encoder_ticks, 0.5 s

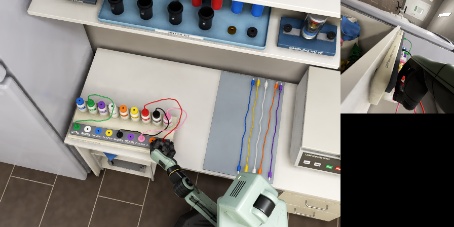R joints -56 -17 128 -45 -36 -33, 450 306 822, 97 -9 -24, 13 98 15, 0, tips 18 42 126, 25 67 130, 8 54 76, -13 52 67. Torso joints 478. Base. Camera -177 210 2530, 41 4 -91, 6 -100 -2
1411,1849,3504,1532,1638,1676,0,18,42,126,25,67,130,8,54,76,-13,52,67,478,0,0,2048

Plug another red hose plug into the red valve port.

1416,1848,3494,1534,1645,1675,0,25,65,113,30,44,114,8,54,76,-13,52,67,477,0,0,2048
